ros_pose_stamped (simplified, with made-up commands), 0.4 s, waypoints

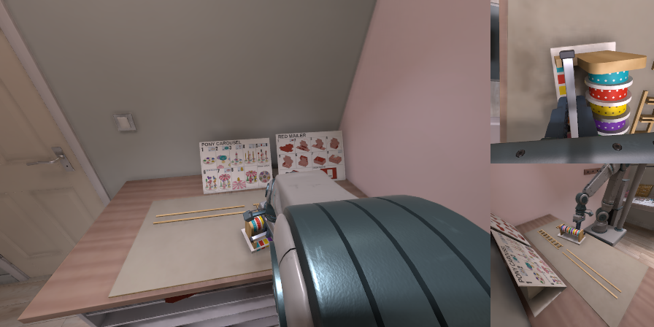R 380 -15 79, 20 4 -98, 95 22 21, 11. Base. Camera 12 134 589, 85 -16 -50, -18 -98 0
pose: {position: {x: 0.3802, y: -0.0150, z: 0.0785}, orientation: {x: 0.621, y: 0.777, z: 0.079, w: 0.068}}
gripper: {position: 0.0106}
base: {forward: 0.0000, left: 0.0000, turn_left: 0.000}

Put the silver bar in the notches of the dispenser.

pose: {position: {x: 0.3802, y: -0.0150, z: 0.0725}, orientation: {x: 0.621, y: 0.777, z: 0.077, w: 0.064}}
gripper: {position: 0.0078}
base: {forward: -0.0003, left: 0.0000, turn_left: 0.000}
